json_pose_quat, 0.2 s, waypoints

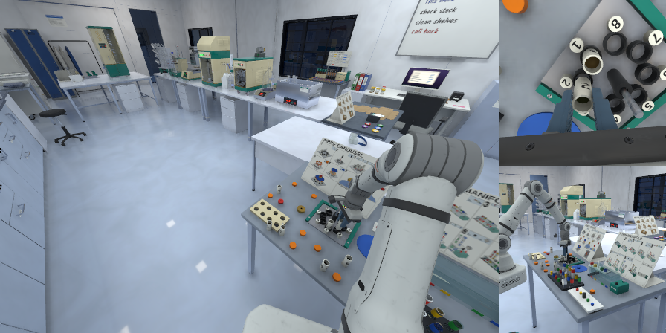R 565 -103 82, -1 0 -100, 96 28 0, 22. Base. Camera 7 175 746, 77 22 -60, 28 -96 0
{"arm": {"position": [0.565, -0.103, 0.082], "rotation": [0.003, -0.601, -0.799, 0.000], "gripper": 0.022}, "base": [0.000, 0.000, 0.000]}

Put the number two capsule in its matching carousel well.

{"arm": {"position": [0.565, -0.102, 0.068], "rotation": [0.003, -0.603, -0.798, -0.001], "gripper": 0.016}}
